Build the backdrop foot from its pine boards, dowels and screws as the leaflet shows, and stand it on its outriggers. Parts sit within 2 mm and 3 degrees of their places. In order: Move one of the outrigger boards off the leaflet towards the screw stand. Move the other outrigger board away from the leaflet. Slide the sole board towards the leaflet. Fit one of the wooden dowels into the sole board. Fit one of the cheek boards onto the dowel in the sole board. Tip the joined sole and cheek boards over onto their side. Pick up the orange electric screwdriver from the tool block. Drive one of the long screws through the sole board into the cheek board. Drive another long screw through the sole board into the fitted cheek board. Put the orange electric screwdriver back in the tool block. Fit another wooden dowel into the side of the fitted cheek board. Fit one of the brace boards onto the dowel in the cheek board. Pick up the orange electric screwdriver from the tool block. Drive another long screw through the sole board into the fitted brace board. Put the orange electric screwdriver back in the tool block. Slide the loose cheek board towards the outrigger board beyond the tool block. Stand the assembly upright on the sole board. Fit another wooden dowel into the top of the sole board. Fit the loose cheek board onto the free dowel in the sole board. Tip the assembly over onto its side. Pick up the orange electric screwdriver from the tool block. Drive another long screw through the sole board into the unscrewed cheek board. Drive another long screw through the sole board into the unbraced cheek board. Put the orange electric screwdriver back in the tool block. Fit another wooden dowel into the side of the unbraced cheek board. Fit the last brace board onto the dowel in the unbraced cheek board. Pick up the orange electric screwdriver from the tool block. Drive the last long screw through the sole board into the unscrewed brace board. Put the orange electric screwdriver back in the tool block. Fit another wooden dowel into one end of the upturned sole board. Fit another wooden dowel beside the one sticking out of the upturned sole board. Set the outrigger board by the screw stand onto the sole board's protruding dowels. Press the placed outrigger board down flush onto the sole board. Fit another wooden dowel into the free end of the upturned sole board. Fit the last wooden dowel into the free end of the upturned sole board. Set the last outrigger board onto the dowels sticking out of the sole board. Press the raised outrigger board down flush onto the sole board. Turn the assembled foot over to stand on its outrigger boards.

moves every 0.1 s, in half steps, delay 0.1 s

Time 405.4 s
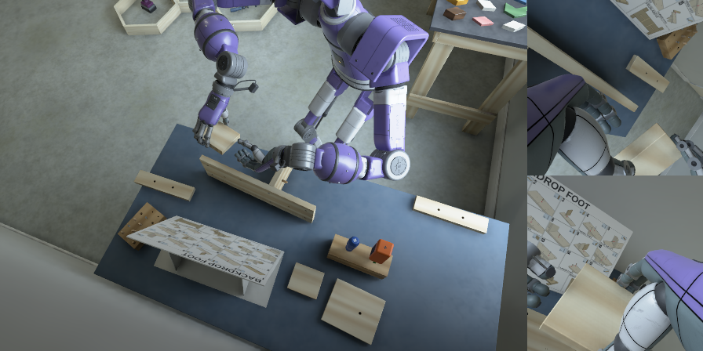C565 R446733394486598485443479421084t516497624i521596625m504596625r487596622e440684492 L466736381421496561522405524044t515483624i521424625m504424625r488423621e579743366

L487498510
Rt499521501r500496501 L475498519
L464500526
L458498531500498498500
Rr500498500 L456498533
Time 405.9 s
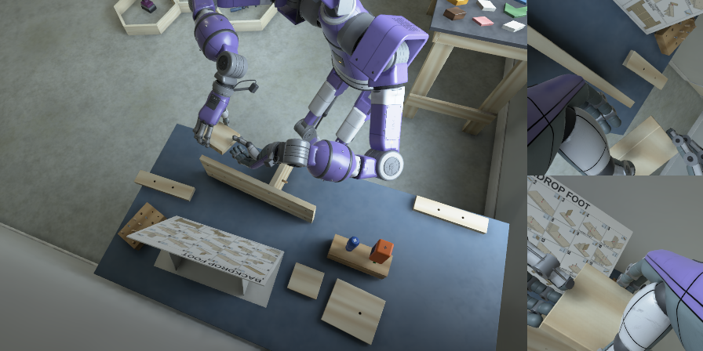C565 R446732394486598485443479421084t516497624i521596625m504596625r487596622e440684492 L460735385421496561523406524044t515483624i521424625m504424625r488423621e573744367

L458498533
L460498531
L464498528
L471498523
L480500516
